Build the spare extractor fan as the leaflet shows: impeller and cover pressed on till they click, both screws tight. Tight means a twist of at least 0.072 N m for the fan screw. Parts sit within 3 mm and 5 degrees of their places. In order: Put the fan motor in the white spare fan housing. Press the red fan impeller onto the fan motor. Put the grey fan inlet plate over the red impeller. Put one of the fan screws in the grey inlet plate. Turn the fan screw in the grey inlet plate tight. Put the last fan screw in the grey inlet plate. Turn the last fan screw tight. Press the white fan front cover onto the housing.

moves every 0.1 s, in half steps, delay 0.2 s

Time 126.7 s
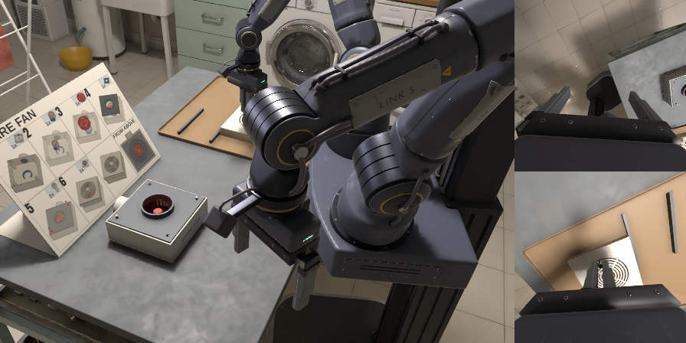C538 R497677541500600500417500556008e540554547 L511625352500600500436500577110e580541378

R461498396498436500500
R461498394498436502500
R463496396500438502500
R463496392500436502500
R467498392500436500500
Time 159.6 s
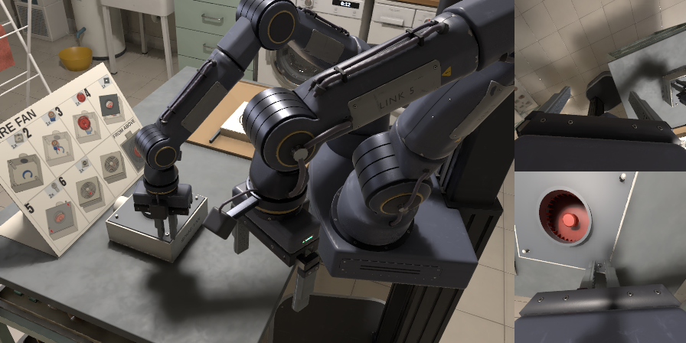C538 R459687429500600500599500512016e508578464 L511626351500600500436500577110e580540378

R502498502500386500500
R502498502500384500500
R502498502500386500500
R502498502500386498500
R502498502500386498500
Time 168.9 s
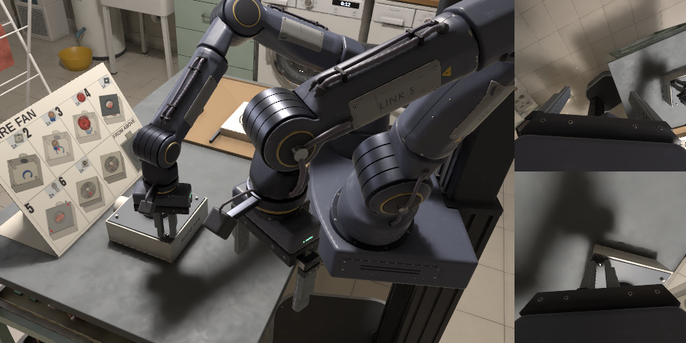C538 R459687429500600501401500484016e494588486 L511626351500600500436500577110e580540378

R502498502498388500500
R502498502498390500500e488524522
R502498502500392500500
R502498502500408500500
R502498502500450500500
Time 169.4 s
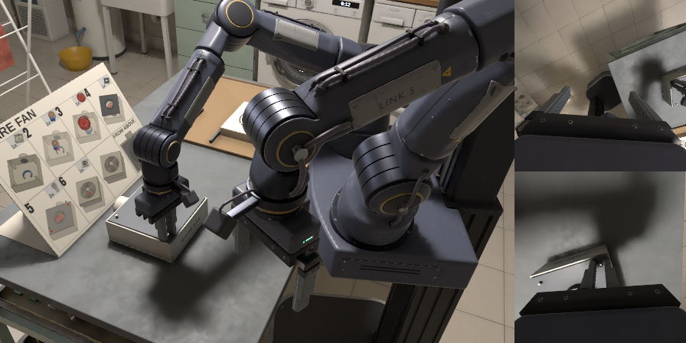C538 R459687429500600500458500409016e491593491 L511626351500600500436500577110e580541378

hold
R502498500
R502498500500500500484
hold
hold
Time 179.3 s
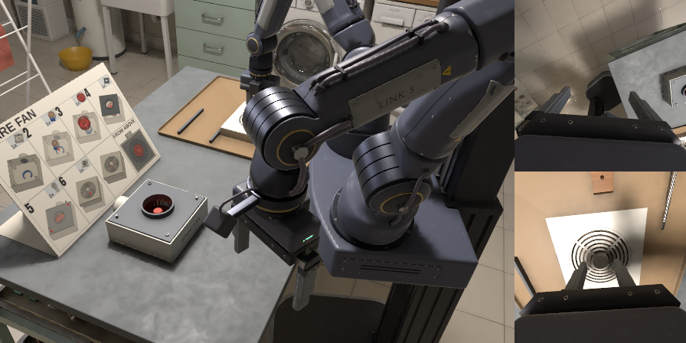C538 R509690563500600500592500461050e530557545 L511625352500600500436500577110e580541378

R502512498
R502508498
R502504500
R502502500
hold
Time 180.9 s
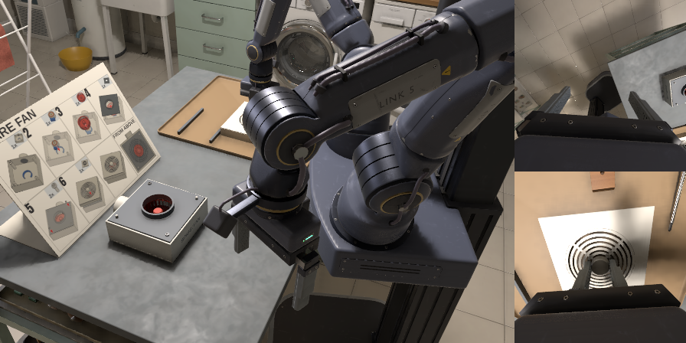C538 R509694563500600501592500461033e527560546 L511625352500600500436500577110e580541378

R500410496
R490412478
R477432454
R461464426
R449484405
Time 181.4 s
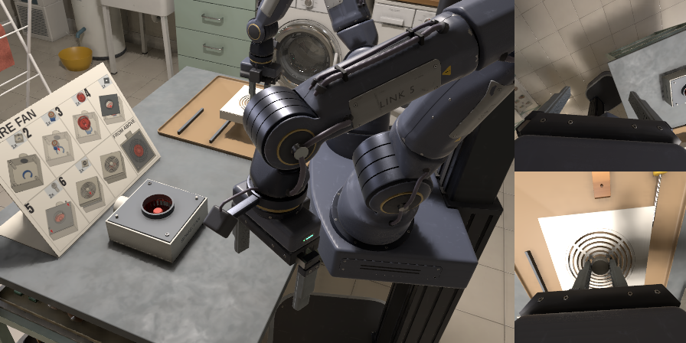C538 R508675561500600501592500461033e540548537 L511625352500600500436500577110e580541378

R447496397
R445496395
R445496393
R445496395
R445496393
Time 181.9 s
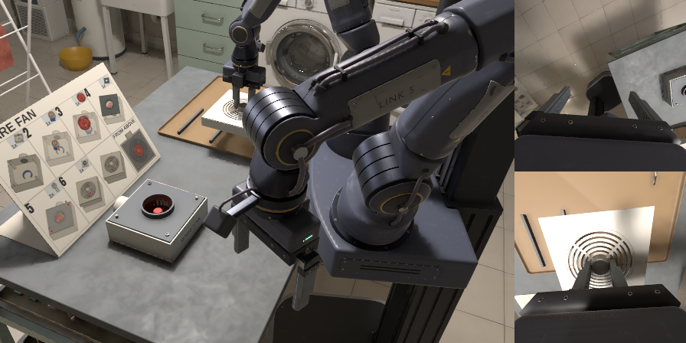C538 R495672536500600501592500461033e533546523 L511625352500600500436500577110e580541378

R445496395
R447496395
R447496397498498500500
R447496397
R445496395
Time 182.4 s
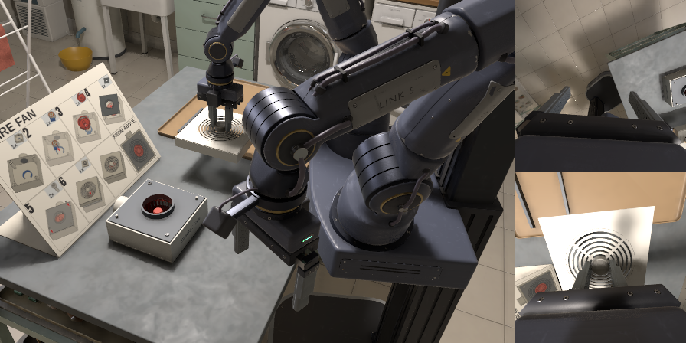C538 R482671512500600501592500461033e526548510 L511625352500600500436500577110e580541378

R445494397500500502500e473522442
R445494395e473526444
R447496399
R447500399
R449506403
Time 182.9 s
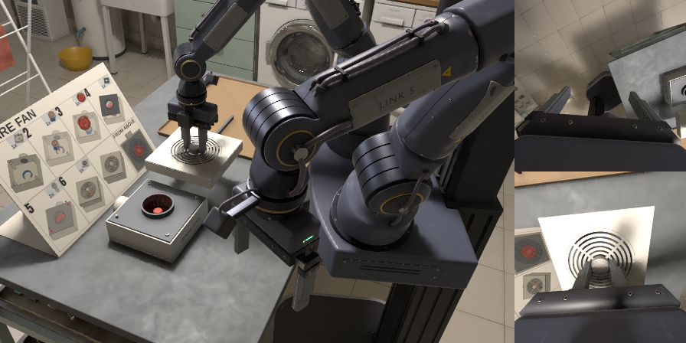C538 R466670482500600501592500461033e517555491 L511626351500600500436500577110e580541378

R455510411
R467510436
R478508460
R490504482
R498500494
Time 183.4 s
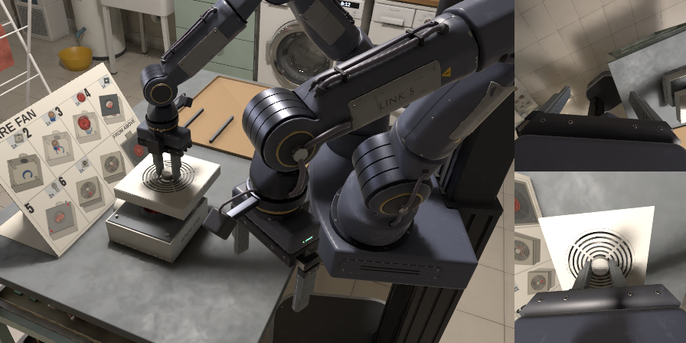C538 R455672461500600501592500461033e512563480 L511626351500600500436500577110e580541378

hold
R502498502
hold
hold
R502498504
R502498506
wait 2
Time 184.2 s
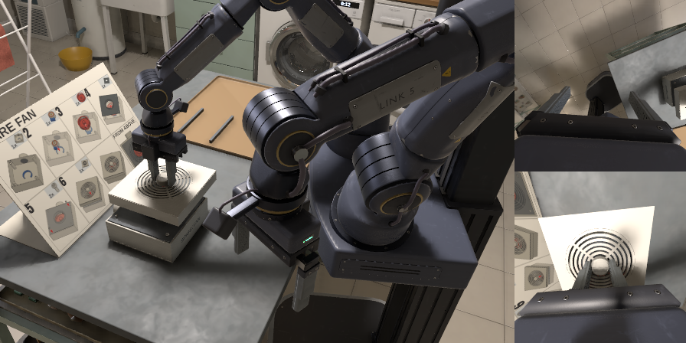C538 R454673459500600500592500461033e511565479 L511626351500600500436500577110e580541378

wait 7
R500498498
R500500494
R498500490
R498500490
R498498490
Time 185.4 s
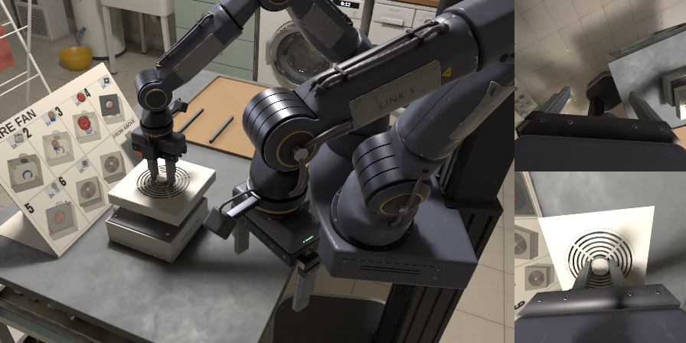C538 R453673458500600501592500461033e511565478 L511626351500600500436500577110e580541378

R498500490
R498500490
R498500492
R498500492
R498500492
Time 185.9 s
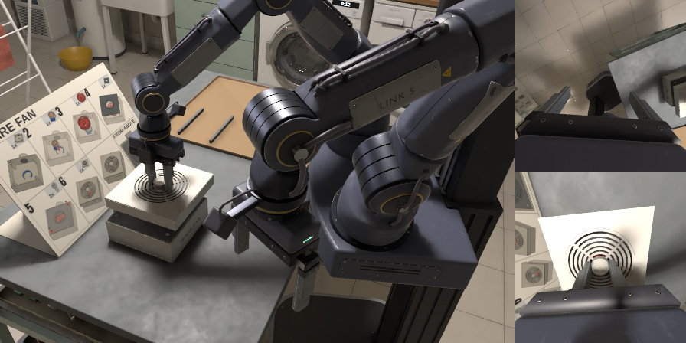C538 R452674455500600501592500461033e510567476 L511626351500600500436500577110e580541378

R498500490
R498500490
R498500492
R496500492
R498502492
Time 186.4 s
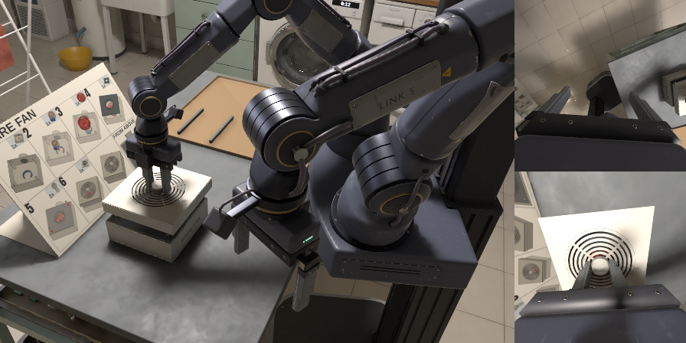C538 R451674453500600501592500461033e510568475 L511626351500600500436500577110e580541378

R498504492
R500504496
R500508498
R502510502498500500500
R502510502
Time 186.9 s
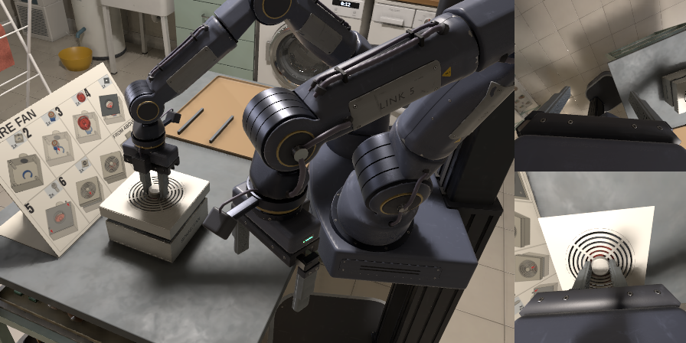C538 R450676450500600501592500461033e509570473 L511626351500600500436500577110e580541378

R502508502
R502508500
R502508502
R502510502
R502510502
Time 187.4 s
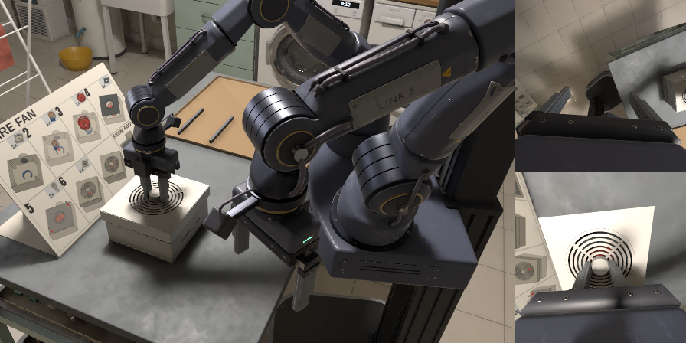C538 R450679450500600500592500461033e508572473 L511626351500600500436500577110e580541378

R502510502
R502508502
R502510502
R502510502
R502514502
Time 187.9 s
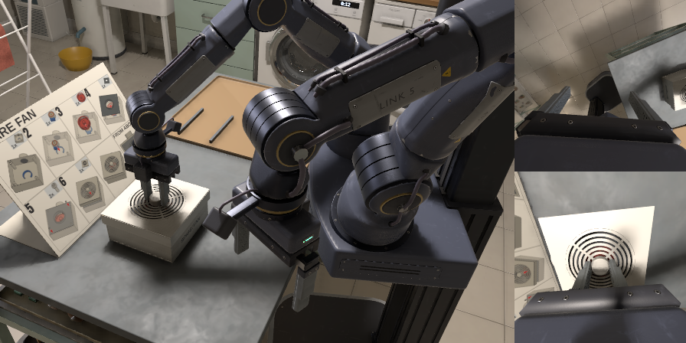C538 R450681450500600500592500461033e507573473 L511625351500600500436500577110e580541378

R502518502
R502524502
R502528502
R502532502
R502536502
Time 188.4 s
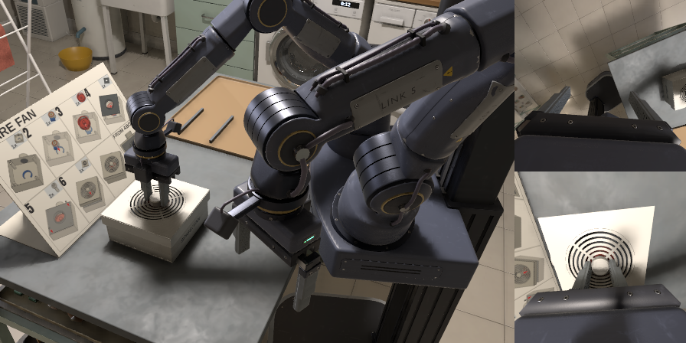C538 R450682450500600500592500461033e507574472 L511625351500600500436500577110e580541378

R500500502
hold
hold
hold
hold
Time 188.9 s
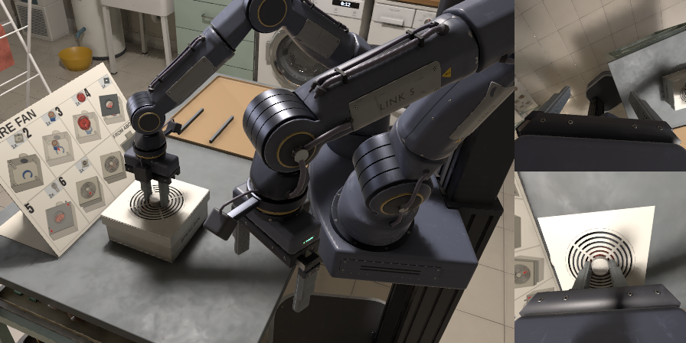C538 R450682450500600500592500461033e507573473 L511626351500600500436500577110e580541378

hold
R502498502500500500500
hold
hold
hold
R502498502500500500515
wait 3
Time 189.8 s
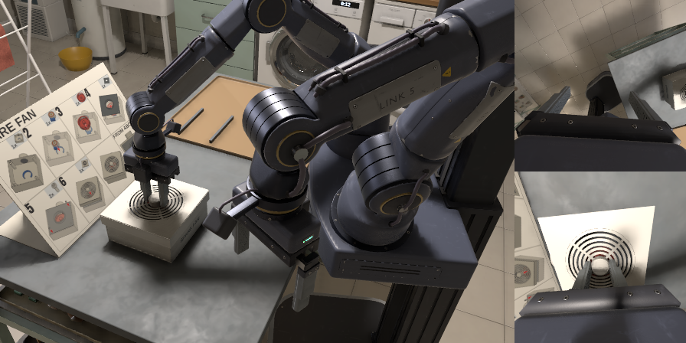C538 R450682450500600500592500461034e507573473 L511625351500600500436500577110e580541378

hold
R504490502
R506476502
R512452504
R520434508
R536420516
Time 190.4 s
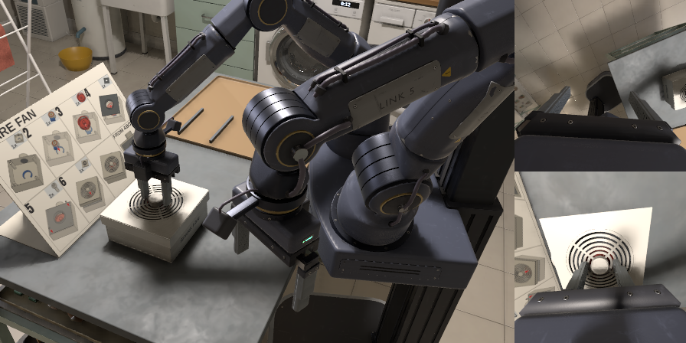C538 R451679450500600500592500461048e509570473 L511626351500600500436500577110e580541378

R552418525
R560424525
R556432525
R544448521
R530464514
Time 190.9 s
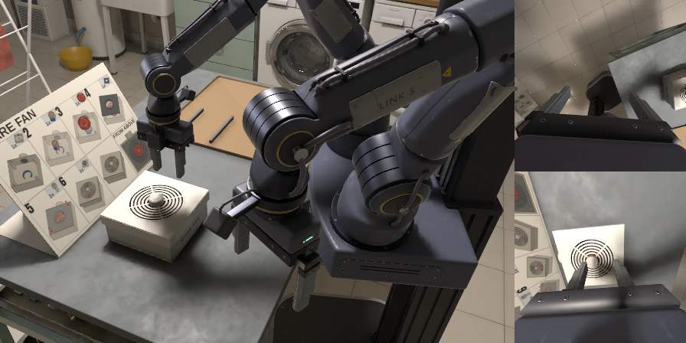C538 R461659455499600500592500461048e522554480 L511625351500600500436500577110e580541378

R518480508
hold
hold
hold
hold
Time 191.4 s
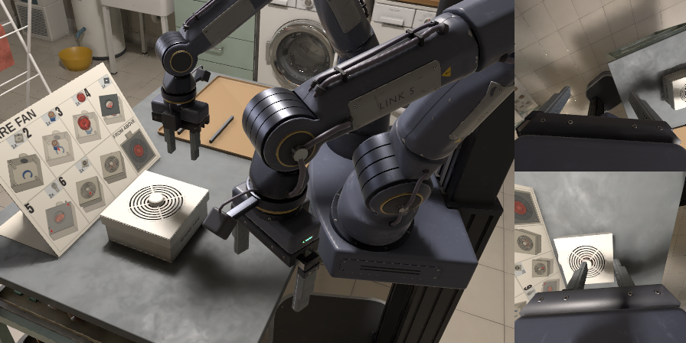C538 R466653457500600500592500461048e527550482 L511626351500600500436500577110e580541378

hold
hold
hold
hold
hold
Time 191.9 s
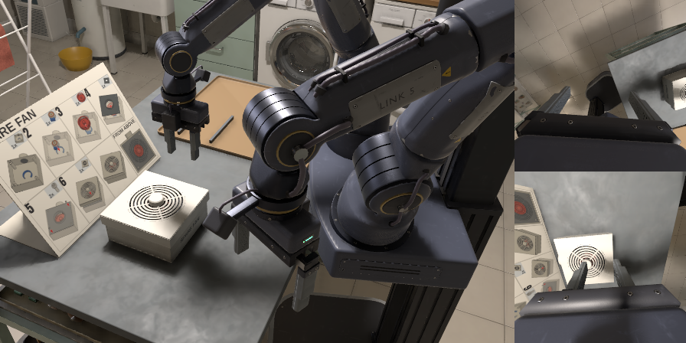C538 R466653457500600500592500461048e526550482 L511626351500600500436500577110e580541378

hold
hold
hold
hold
hold
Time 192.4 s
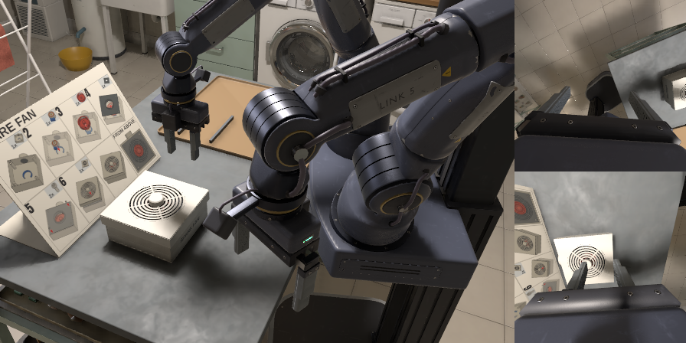C538 R466653457500600500592500461048e526550482 L511626351500600500436500577110e580541378

done
